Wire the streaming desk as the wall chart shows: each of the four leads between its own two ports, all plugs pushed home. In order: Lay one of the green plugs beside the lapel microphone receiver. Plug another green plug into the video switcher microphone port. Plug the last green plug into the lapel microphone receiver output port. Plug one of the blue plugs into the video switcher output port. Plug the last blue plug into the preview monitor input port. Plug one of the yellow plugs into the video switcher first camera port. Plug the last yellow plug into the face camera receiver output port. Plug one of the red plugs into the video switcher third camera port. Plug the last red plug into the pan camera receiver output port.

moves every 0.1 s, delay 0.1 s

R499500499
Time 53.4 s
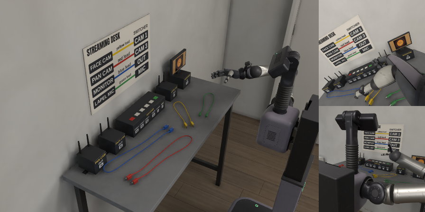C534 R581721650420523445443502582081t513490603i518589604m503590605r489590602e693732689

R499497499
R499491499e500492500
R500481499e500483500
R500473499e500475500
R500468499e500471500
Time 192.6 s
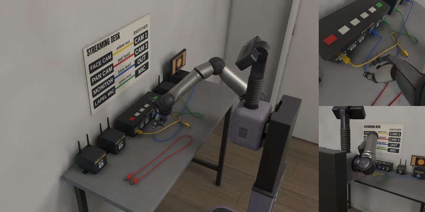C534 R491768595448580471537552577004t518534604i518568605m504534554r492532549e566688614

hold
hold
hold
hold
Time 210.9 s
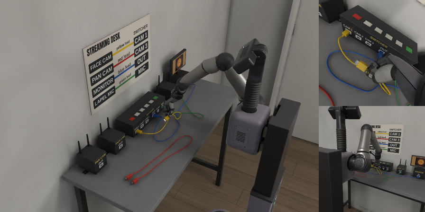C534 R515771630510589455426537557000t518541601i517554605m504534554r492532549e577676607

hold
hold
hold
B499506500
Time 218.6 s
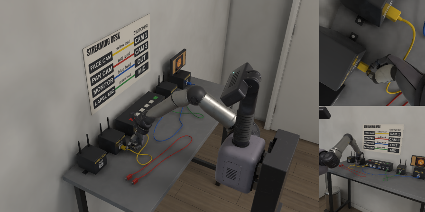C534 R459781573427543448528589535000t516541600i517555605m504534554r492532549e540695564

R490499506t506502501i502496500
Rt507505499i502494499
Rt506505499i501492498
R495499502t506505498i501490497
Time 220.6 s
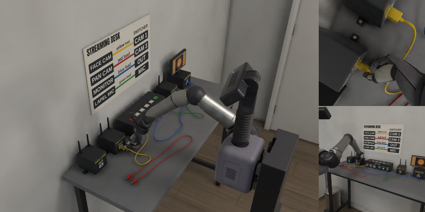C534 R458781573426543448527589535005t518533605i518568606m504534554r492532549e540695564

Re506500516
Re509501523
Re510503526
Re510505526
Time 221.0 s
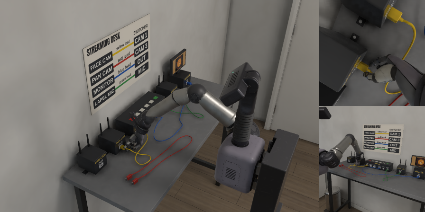C534 R458781573426543448527589535005t518534605i518568606m504534554r492532549e542695568

Re510506525
Re509507523
Re509509523
Re509510522
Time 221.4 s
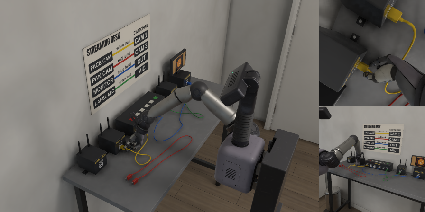C534 R458781573426543448528589535005t518534605i518568606m504534554r492532549e545698577

Re509512522
Re509513522
Re509515522
Re509517522
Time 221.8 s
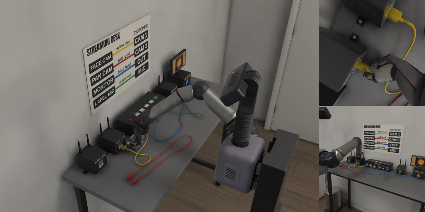C534 R458781573426543448528589535005t518534605i518568606m504534554r492532549e548701584

Re509519521
Re509522521
Re508525520
Re509526519
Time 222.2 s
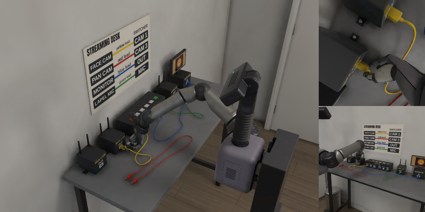C534 R458781573426543448528589535005t518534605i518568606m504534554r492532549e552710594

Re509530518
Re509533517
Re509535515
Re508535512
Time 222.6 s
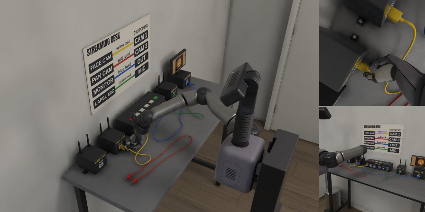C534 R458781573426543448528589535005t518534605i518568606m504534554r492532549e554718598

R503498501e508532510
R509494505
R516489507503499499500
R522484506508497496500
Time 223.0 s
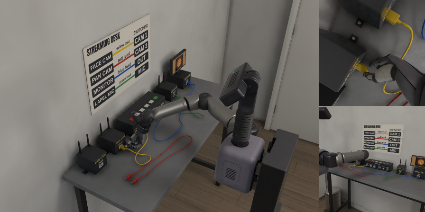C534 R460780574426543448528589536005t518534605i518568606m504534554r492532549e557728602

R526482501515494492500
R527480496522491489500
R526478492526490488500e497470492
R525478490528489487500e494471489
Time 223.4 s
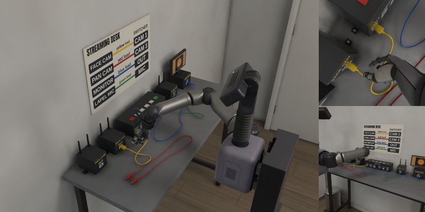C534 R469774575435559453532578554005t518534605i518568606m504534554r492532549e561721604

R522481486528487488500
R517484481527483490500
R511488474525480492500
R506491469523477493500
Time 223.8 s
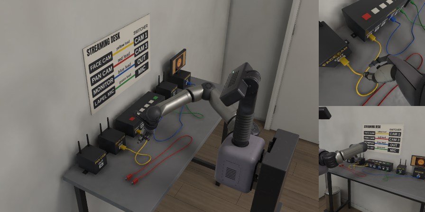C534 R477769571451581466529551581005t518534605i518568606m504534554r492532549e558712599

R503494465521475495500e482486478
R501497464520474497500e482489478
R501500463520473499500e483490478
R501503463520473501500e484490477
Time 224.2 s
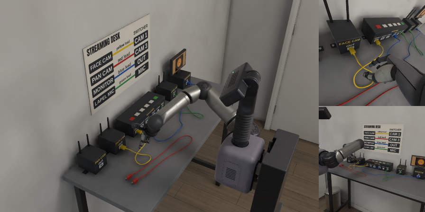C534 R478767559465591476504527596005t518534605i518568606m504534554r492532549e552706592

R501505463520474503500e485491477
R501507463519474505500
R502509463519474507500
R503510463518473509500
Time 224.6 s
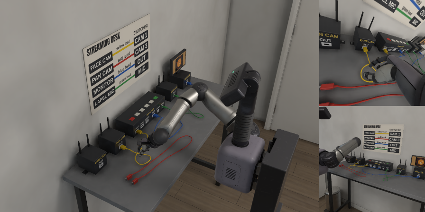C534 R478770545467594489468499595005t518534605i518568606m504534554r492532549e545702581

R503513464517473510500
R503515464516473512500e486502478
R503518464515474513500
R503520465514474514500
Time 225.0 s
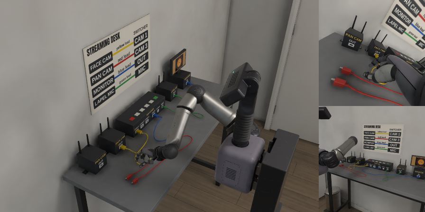C534 R479775533456590496441475577005t518534605i518568606m504534554r492532549e540701573

R503518470512477512500
R502511481
hold
R501500498500498501500
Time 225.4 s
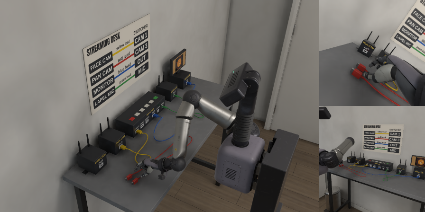C534 R479779526448585496431461561005t518534605i518568606m504534554r492532549e537703567

hold
hold
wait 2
R500500500
hold
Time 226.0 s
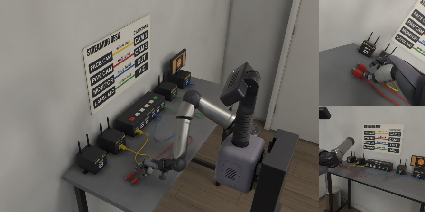C534 R479779525448585495430461560005t518534605i518568606m504534554r492532549e537703567

hold
Rt501508496
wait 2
Rt500503499
hold
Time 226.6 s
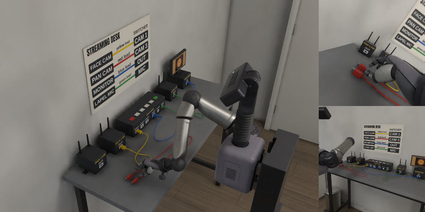C534 R479779526448585495430461560000t519542601i518568606m504534554r492532549e537703567

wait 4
R501507500
R501515500
R500520500
R500519500
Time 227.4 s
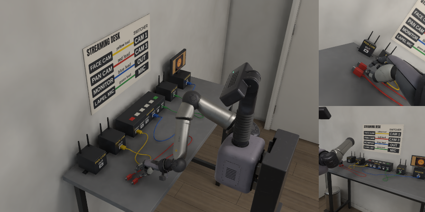C534 R479782526448585495430461560000t519542601i518568606m504534554r492532549e536705567

R499515501
R499510501
R499506501
hold
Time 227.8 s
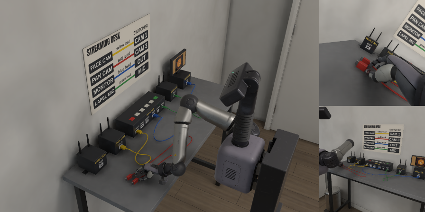C534 R479788526448585495430461560000t519542601i518568606m504534554r492532549e534709566

hold
hold
Ri499494499
Ri500494500
Ri500494500
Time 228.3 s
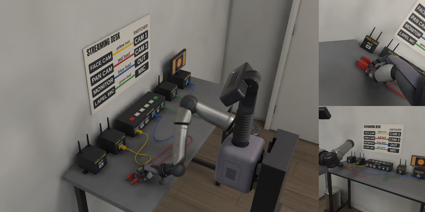C534 R479788526448585495430461560000t519542601i518565605m504534554r492532549e534709566

Ri500495501
Ri500494500
Ri500494500
Ri500492499
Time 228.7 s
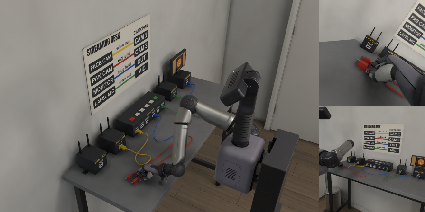C534 R479788526448585495430461560000t519542601i518559606m504534554r492532549e534709566

Ri499492498
Ri499491497
Rt501502499i500492498
Rt501504498
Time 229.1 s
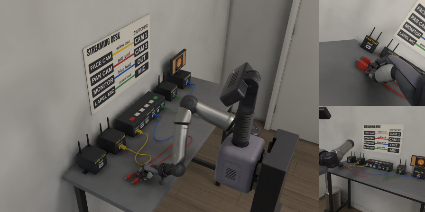C534 R479788526448585495430461560000t518541602i517555606m504534554r492532549e534709566

hold
Rt501506497
R500497500
R500486501
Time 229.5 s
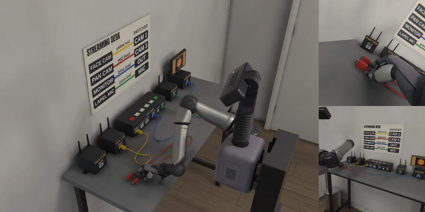C534 R479788526448585495430461560000t519541601i518555606m504534554r492532549e534709566

R501475505499502499500
R503472516495507494500
R506476528491513490500
R507481539488517487500
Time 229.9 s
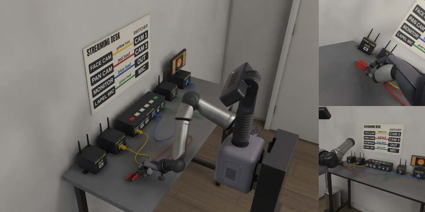C534 R479782528450586495431463563000t519541601i518555606m504534554r492532549e537704569

R508485543486519485500
R509487544484519485500
R509489545483519486500
R509491545483519487500e531503537
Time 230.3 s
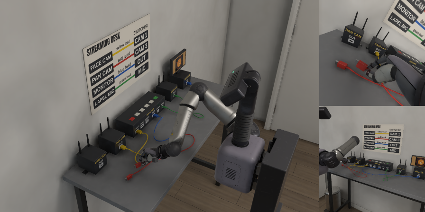C534 R483776545465593488445489583000t519541601i518555606m504534554r492532549e550699585

R509492546482519488500
R509495546482519490500
R509496546481520491500
R510497546480520492500
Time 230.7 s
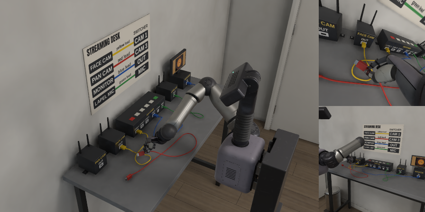C534 R486774561473593474466516593000t519541601i518555606m504534554r492532549e561702596

R510498546480520494500e532517527
R511500546479519495500e533518525
R511501546479519497500e532519522
R511501545479519499500e533519520
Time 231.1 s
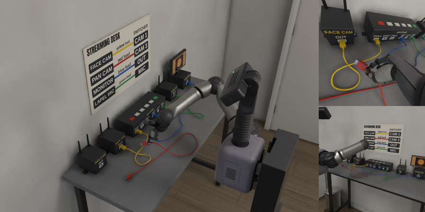C534 R489773575472587460487538592000t519541601i518555606m504534554r492532549e570706603

R511502545479519500500
R512504545479519501500
R512505545480520503500
R512508545480520505500
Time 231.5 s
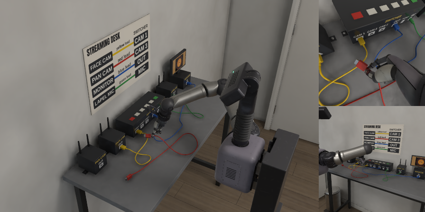C534 R493774592460573445510563577000t519541601i518555606m504534554r492532549e584714611

R512509544480520506500
R512511544480519507500
R512511544481519509500e526525506
R512513544481520510500
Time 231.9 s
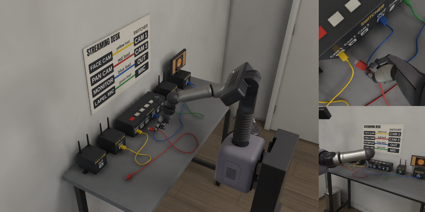C534 R497776606444557441520579558000t519541601i518555606m504534554r492532549e591719613

R512512541482519510500
R509508528488513507500
R505503514
R501500503
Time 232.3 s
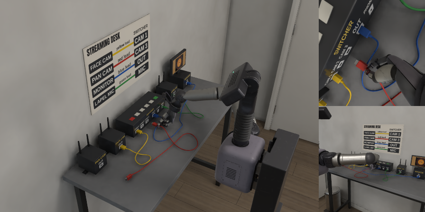C534 R500780621425537445520592534000t519541601i518555606m504534554r492532549e599727614

hold
hold
hold
hold
hold
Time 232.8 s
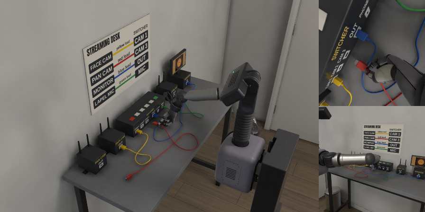C534 R500780622424536446520592534000t519541601i518555606m504534554r492532549e599727614

R499499497
hold
hold
hold
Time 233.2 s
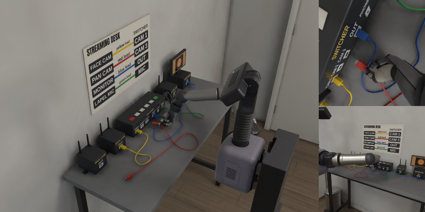C534 R500780622424536446520592534000t519541601i518555606m504534554r492532549e599727614

hold
R493500504501498496500
R486500508501497492500
R483500510501497492500
R485500508501498494500
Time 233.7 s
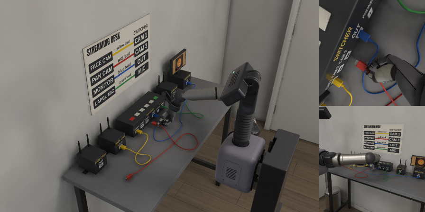C534 R498780623427540444523591535000t519541601i518555606m504534554r492532549e595726614

R491499504
R496499501
hold
hold
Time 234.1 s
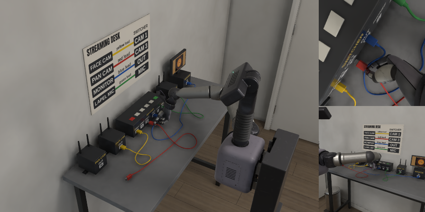C534 R495781625430544443527589536000t519541601i518555606m504534554r492532549e588725613

R498499500501500501500
R496499501
R495499502
R495499502
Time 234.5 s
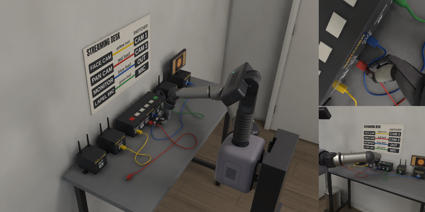C534 R494781626430544444526589537000t519541601i518555606m504534554r492532549e588725613

R496499502
R496499502
R495499502
R494499502
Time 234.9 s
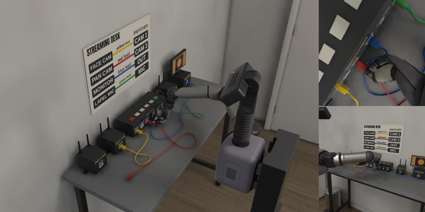C534 R493781626430544444527589537000t519541601i518555606m504534554r492532549e586725613

R493500503
R492500503
R491500504
R491499504
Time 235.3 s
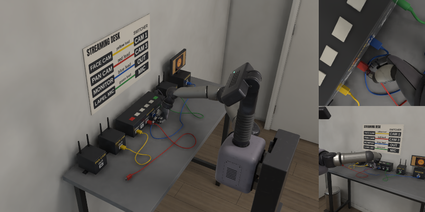C534 R491781627430544444527589537000t517541601i518556606m504534554r492532549e584726613

R490499505t503501500
R490499505t506502500
hold
Rt505505498
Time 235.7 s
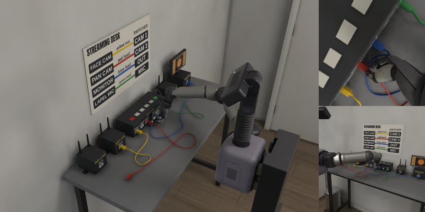C534 R490781628430544444527589536000t517540602i517555606m504534554r492532549e581726612

R495500501t504506498
R497500500t504507497
R500500499
R501500498
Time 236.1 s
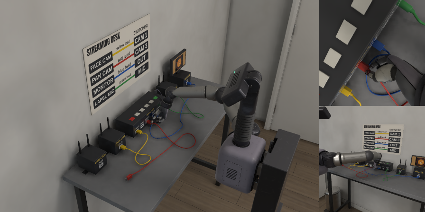C534 R490781628430544444527589537000t518541602i518556606m504534554r492532549e582726612

R501500498
Rt501501499
Rt501502498
Rt501503497
Rt501504496
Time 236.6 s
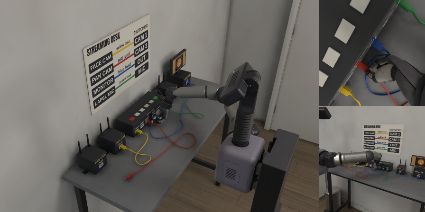C534 R490781628430544444526589537000t519540601i518555606m504534554r492532549e583725613

Rt503497501i500506500
Rt503492503
Rt502491504i499506500
Rt501491504i500507500
Rt498498502i500507500
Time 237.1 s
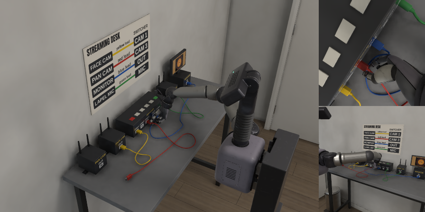C534 R490781628430544444526589537002t521532604i518561606m504534554r492532549e583725613

Rt497502500
Rt497504499
hold
hold
hold
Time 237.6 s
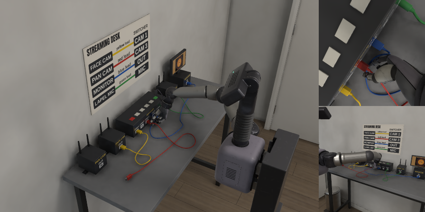C534 R490781628430544444526589537004t518533605i518567606m504534554r492532549e583725613

hold
hold
R501499500
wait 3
R506495504
R514491509502499499500
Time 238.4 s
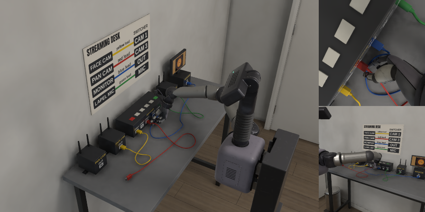C534 R491781628430544444526589537004t518533605i518567606m504534554r492532549e583725613

R521485508508497497500e519493502
R526481503516495493500e524487501
R528477497524493490500e525482500
R528476492528491489500
